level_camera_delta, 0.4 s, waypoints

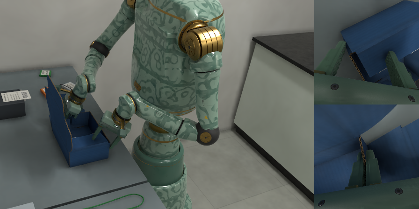R -300 896 1237, -48 86 -16, -34 -1 94, 2. L -102 867 1105, -43 90 2, -90 -44 5, 67. Base. Camera 945, 6 52 85, 99 -12 0

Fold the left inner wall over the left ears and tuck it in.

R500507500502500498498 L500508494497519475496 B500500500
